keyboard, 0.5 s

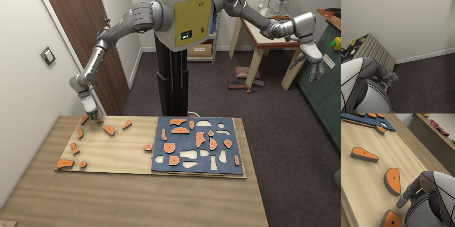R -482 807 689, 0 100 0, 45 0 -89, 32, tips 13 17 134, 16 84 136, 7 47 80, -11 43 71. L 621 574 732, 0 100 0, -51 0 86, 104, tips 9 10 133, 25 -112 135, 6 -113 135, -11 -113 131. Base. Camera 1737, -4 75 65, 100 6 0

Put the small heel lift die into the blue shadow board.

R> f14 thumb 1 1 0 index 0 -1 1
